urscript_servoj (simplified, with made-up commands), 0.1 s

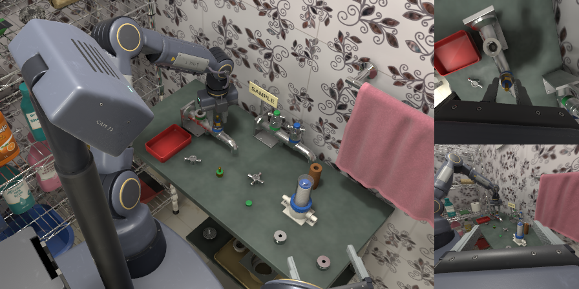R joints 49 4 -2 134 60 88 26, 310 -209 294, 45 89 -7, 89 -44 6, 110. L joints 30 34 18 92 142 -56 79, 484 364 105, 1 2 -100, 95 -31 0, 32. Torso joints 499. Base. Camera -113 -440 1123, 39 53 -75, 80 -60 0
right: servoj([0.8537, 0.0637, -0.0296, 2.3305, 1.0414, 1.5341, 0.4600])
right: rq_move(0)
left: servoj([0.5205, 0.5896, 0.3220, 1.5986, 2.4778, -0.9770, 1.3780])
left: rq_move(181)
set_torso([0.499])
set_base([0.000, 0.000, 0.0000])

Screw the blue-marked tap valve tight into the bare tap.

left: servoj([0.5110, 0.5931, 0.2988, 1.5823, 2.5226, -0.9834, 1.5053])
